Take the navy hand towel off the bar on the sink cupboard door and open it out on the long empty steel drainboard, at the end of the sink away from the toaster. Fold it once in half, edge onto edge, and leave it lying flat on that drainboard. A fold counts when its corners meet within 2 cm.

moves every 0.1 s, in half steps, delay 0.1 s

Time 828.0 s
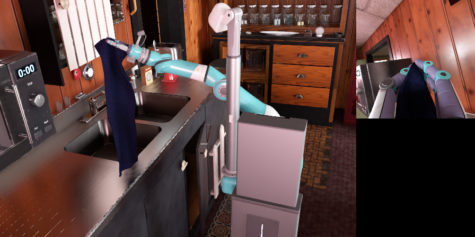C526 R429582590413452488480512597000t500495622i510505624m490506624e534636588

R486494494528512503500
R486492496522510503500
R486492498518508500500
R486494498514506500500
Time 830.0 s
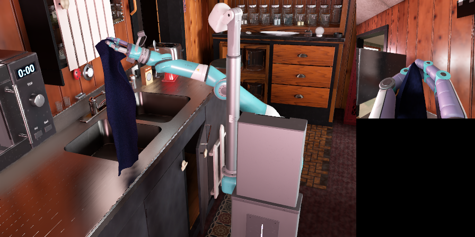C526 R429582588413453487490491599000t500495622i510505624m490506624e535635587

hold
hold
hold
hold
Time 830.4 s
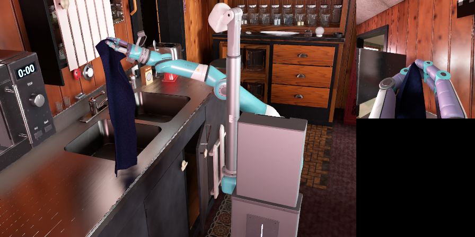C526 R429582588413453487490491599000t500495622i510505624m490506624e535635587

hold
hold
hold
hold
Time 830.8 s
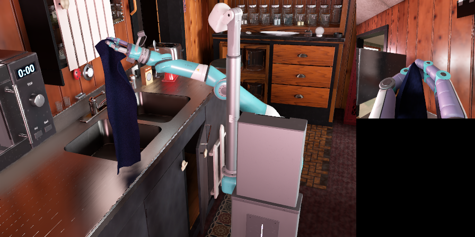C526 R429582588413453487490491599000t500495622i510505624m490506624e535635587

hold
hold
hold
hold
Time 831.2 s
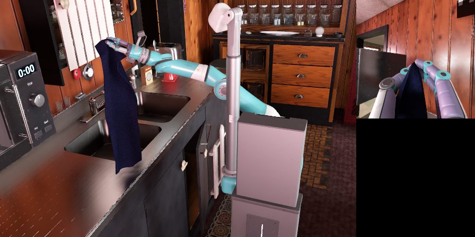C526 R429582588413453487490491599000t500495622i510505624m490506624e535635587

hold
hold
hold
hold
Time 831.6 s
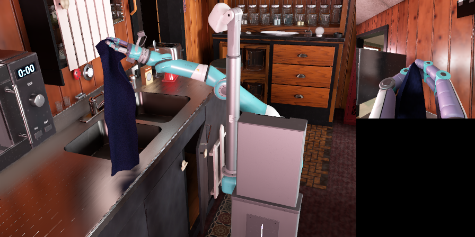C526 R429582588413453487490491599000t500495622i510505624m490506624e535635587

hold
hold
hold
hold
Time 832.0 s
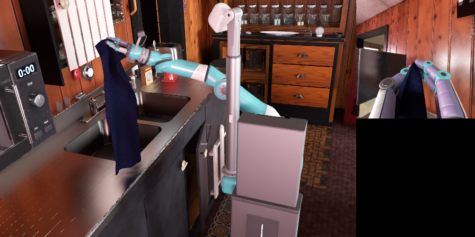C526 R429582588413453487490491599000t500495622i510505624m490506624e535635587

hold
hold
hold
hold
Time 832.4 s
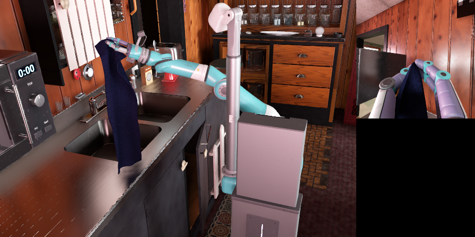C526 R429582588413453487490491599000t500495622i510505624m490506624e535635587

hold
hold
hold
hold
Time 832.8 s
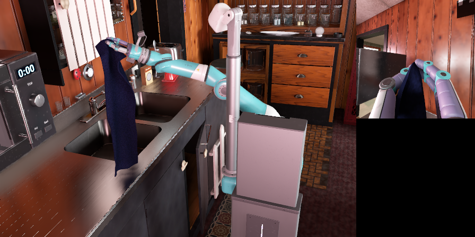C526 R429582588413453487490491599000t500495622i510505624m490506624e535635587

hold
hold
hold
hold
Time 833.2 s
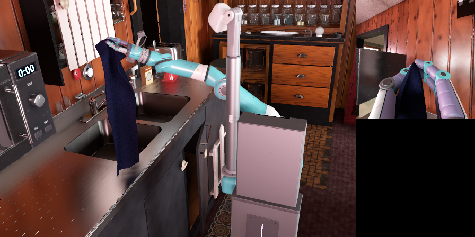C526 R429582588413453487490491599000t500495622i510505624m490506624e535635587

hold
hold
hold
hold
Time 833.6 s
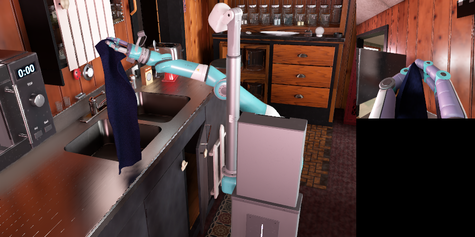C526 R429582588413453487490491599000t500495622i510505624m490506624e535635587

hold
hold
hold
hold
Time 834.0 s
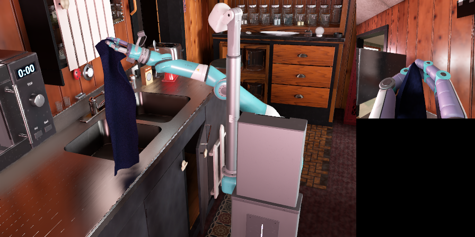C526 R429582588413453487490491599000t500495622i510505624m490506624e535635587

hold
hold
hold
hold
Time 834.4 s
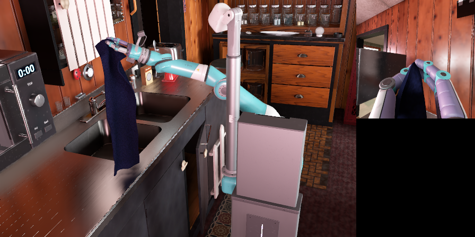C526 R429582588413453487490491599000t500495622i510505624m490506624e535635587

hold
hold
hold
hold
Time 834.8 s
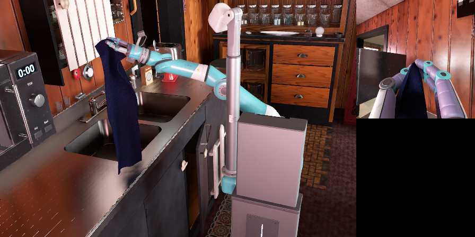C526 R429582588413453487490491599000t500495622i510505624m490506624e535635587

hold
hold
hold
hold
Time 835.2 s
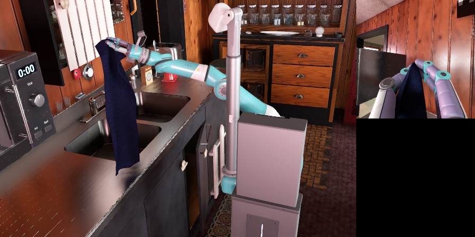C526 R429582588413453487490491599000t500495622i510505624m490506624e535635587

hold
hold
hold
hold
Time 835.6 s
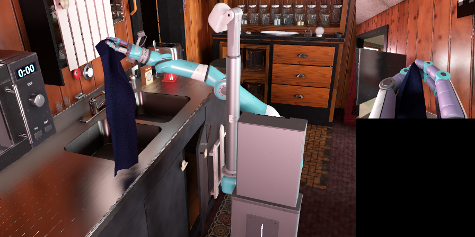C526 R429582588413453487490491599000t500495622i510505624m490506624e535635587

hold
hold
hold
hold
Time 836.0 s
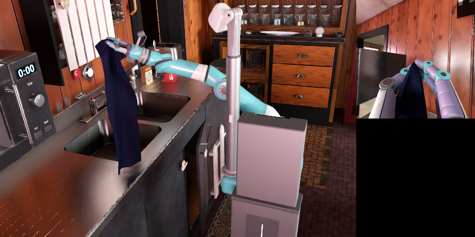C526 R429582588413453487490491599000t500495622i510505624m490506624e535635587

hold
hold
hold
hold
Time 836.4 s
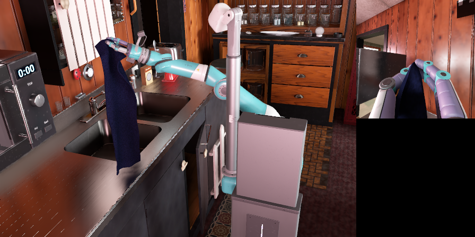C526 R429582588413453487490491599000t500495622i510505624m490506624e535635587

hold
hold
hold
hold
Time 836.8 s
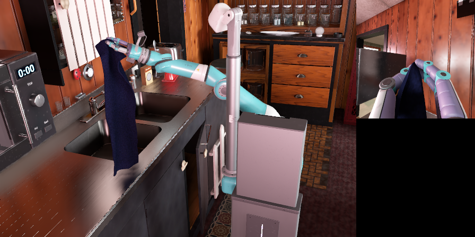C526 R429582588413453487490491599000t500495622i510505624m490506624e535635587

hold
hold
hold
hold
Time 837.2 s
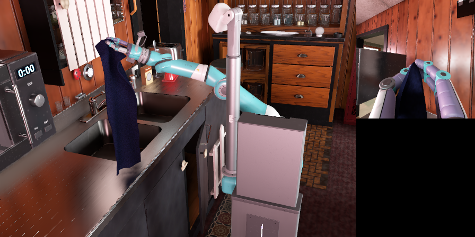C526 R429582588413453487490491599000t500495622i510505624m490506624e535635587

hold
hold
hold
hold
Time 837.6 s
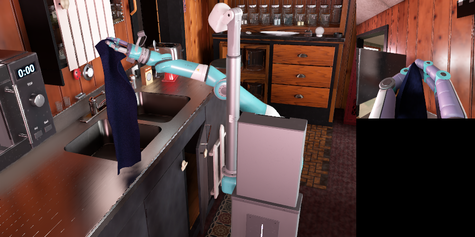C526 R429582588413453487490491599000t500495622i510505624m490506624e535635587

hold
hold
hold
hold
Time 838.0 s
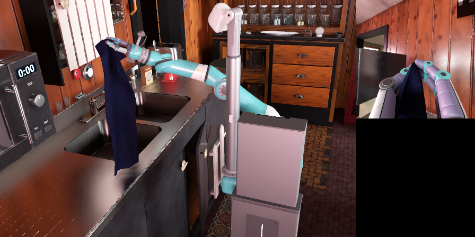C526 R429582588413453487490491599000t500495622i510505624m490506624e535635587

hold
hold
hold
hold
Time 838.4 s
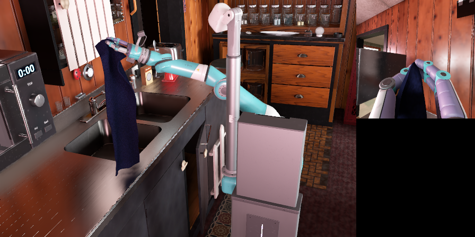C526 R429582588413453487490491599000t500495622i510505624m490506624e535635587

hold
hold
hold
hold
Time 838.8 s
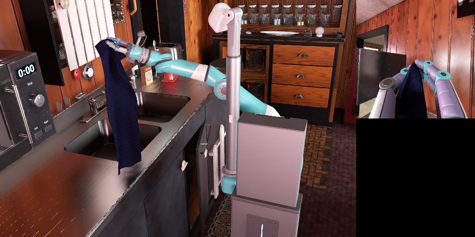C526 R429582588413453487490491599000t500495622i510505624m490506624e535635587

hold
hold
hold
hold
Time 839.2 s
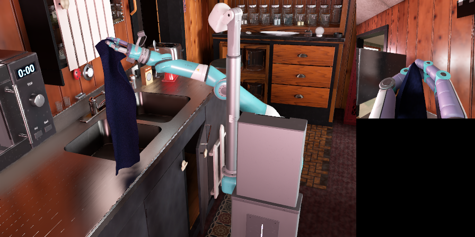C526 R429582588413453487490491599000t500495622i510505624m490506624e535635587

hold
hold
hold
hold
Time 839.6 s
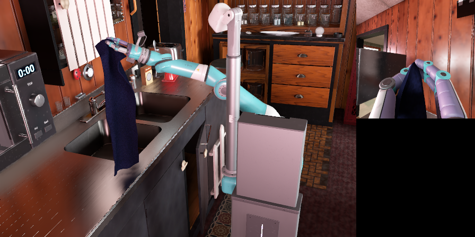C526 R429582588413453487490491599000t500495622i510505624m490506624e535635587

hold
hold
hold
hold
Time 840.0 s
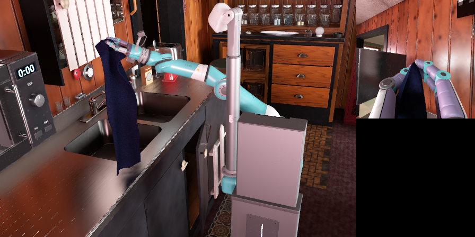C526 R429582588413453487490491599000t500495622i510505624m490506624e535635587

hold
hold
hold
hold
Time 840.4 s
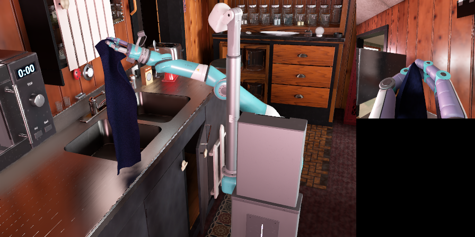C526 R429582588413453487490491599000t500495622i510505624m490506624e535635587

hold
hold
hold
hold
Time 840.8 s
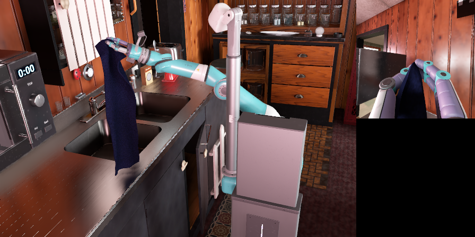C526 R429582588413453487490491599000t500495622i510505624m490506624e535635587

hold
hold
hold
hold
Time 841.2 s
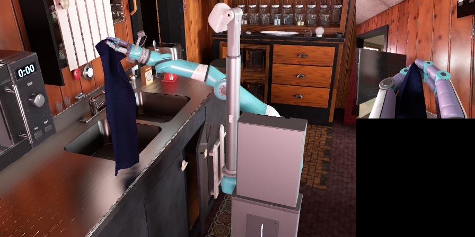C526 R429582588413453487490491599000t500495622i510505624m490506624e535635587

hold
hold
hold
hold
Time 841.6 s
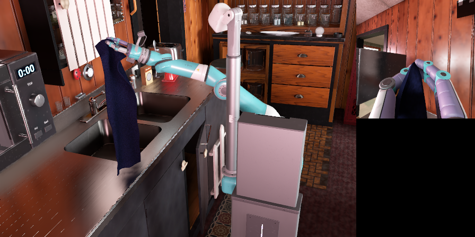C526 R429582588413453487490491599000t500495622i510505624m490506624e535635587

hold
hold
hold
hold
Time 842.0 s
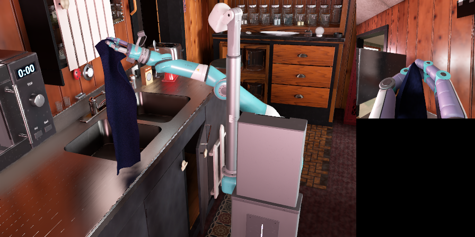C526 R429582588413453487490491599000t500495622i510505624m490506624e535635587

hold
hold
hold
hold
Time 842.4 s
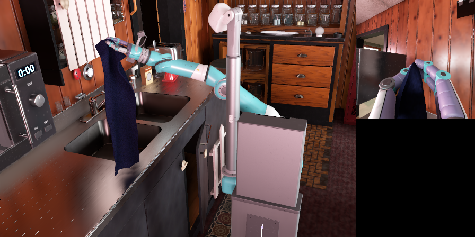C526 R429582588413453487490491599000t500495622i510505624m490506624e535635587

hold
hold
hold
hold
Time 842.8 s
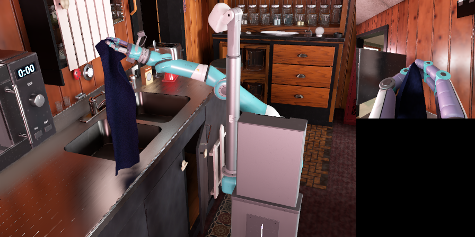C526 R429582588413453487490491599000t500495622i510505624m490506624e535635587

hold
hold
hold
hold
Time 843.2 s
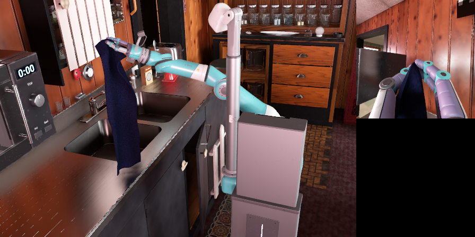C526 R429582588413453487490491599000t500495622i510505624m490506624e535635587

hold
hold
hold
hold
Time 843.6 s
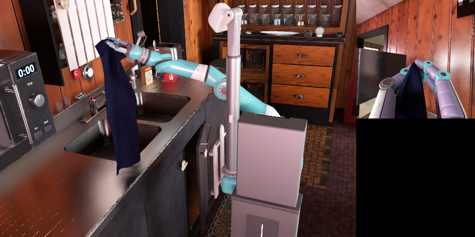C526 R429582588413453487490491599000t500495622i510505624m490506624e535635587

hold
hold
hold
hold
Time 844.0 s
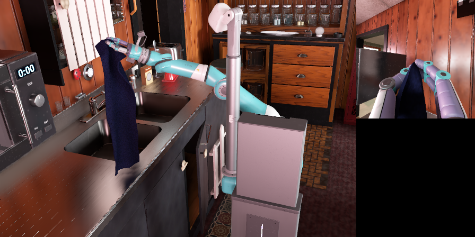C526 R429582588413453487490491599000t500495622i510505624m490506624e535635587

R486494504498500500500
R486494504496498500500
R486492504496498500500
R488492506494496498500
R488494506492496498500
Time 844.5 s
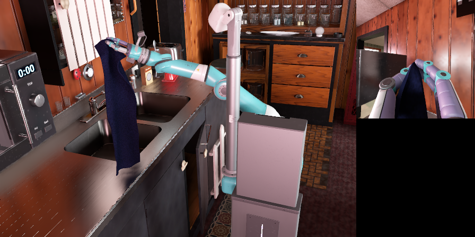C526 R429582588413452487488494599000t500495622i510505624m490506624e535635587

R486494506488494498500
R486494504486492498500
R486494504486492496500
R486492506484490496500
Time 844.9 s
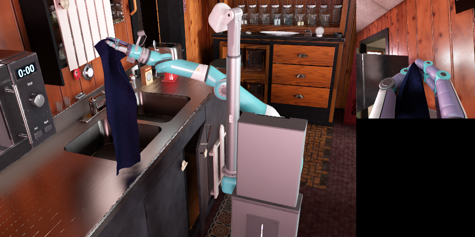C526 R429582588413453487484503599000t500495622i510505624m490506624e535635587

R488490506480490495500
R486492506478490495500
R486492506476488495500
R486492506474486493500
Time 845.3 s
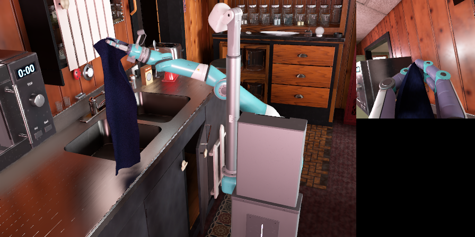C526 R430581588412454487477517596000t500495622i510505624m490506624e535635587

R486492506472486493500
R486492506472488493500
R486492506472488493500
R486492506472486493500
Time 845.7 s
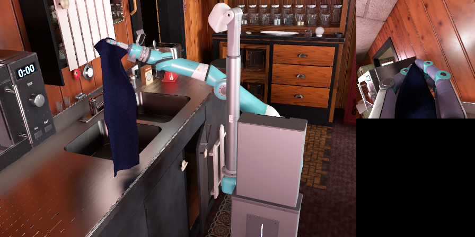C526 R430581589411455488469537588000t500495622i510505624m490506624e535635587

R486490506472486495500
R486490506472488495500
R486492506474488493500
R486492506476490493500
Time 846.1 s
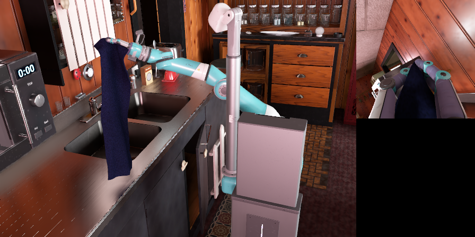C526 R430581589411456488463555575000t500495622i510505624m490506624e535635587

R486490506480492495500
R486490504482492496500
R486492506482492496500
R486492506484494498500
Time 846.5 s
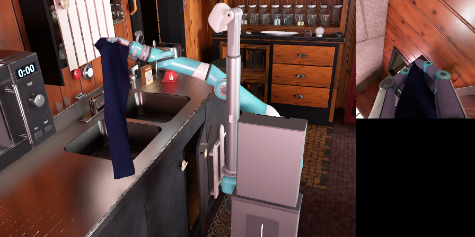C526 R430581589410458489461567564000t500495622i510505624m490506624e535635587

R486492506488494498500
R484492504490496498500
R484492506492496498500
R486490504494496498500
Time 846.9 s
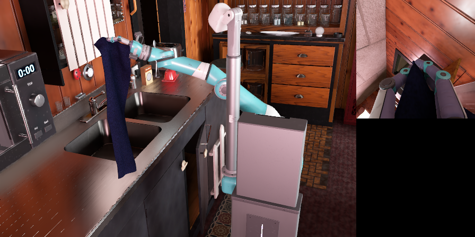C526 R430581589410458490460573556000t500495622i510505624m490506624e535635587

R486490504496498500500
hold
hold
hold
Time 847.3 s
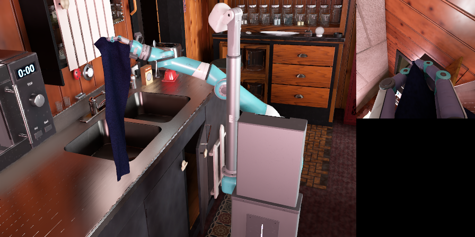C526 R430581589410458489459574554000t500495622i510505624m490506624e535635587

hold
hold
hold
R484492506
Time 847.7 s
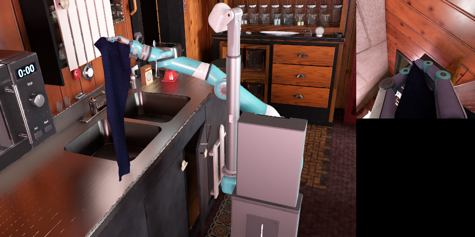C526 R430581589410458489459574554000t500495622i510505624m490506624e535635587

hold
hold
R484492504
hold
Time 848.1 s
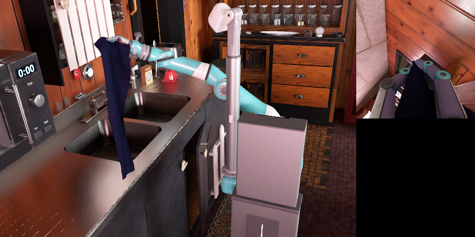C526 R430581589410458489459574554000t500495622i510505624m490506624e535635587

hold
hold
hold
hold
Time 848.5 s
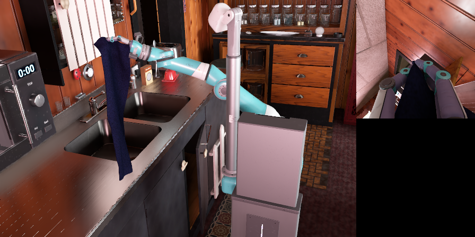C526 R430581589410458489459574554000t500495622i510505624m490506624e535635587

hold
hold
hold
hold
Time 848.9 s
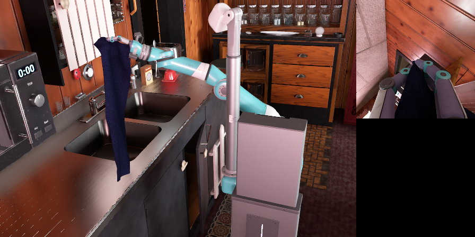C526 R430581589410458489459574554000t500495622i510505624m490506624e535635587

hold
hold
hold
hold
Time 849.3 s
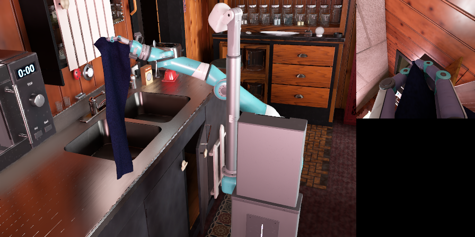C526 R430581589410458489459574554000t500495622i510505624m490506624e535635587

hold
hold
hold
hold
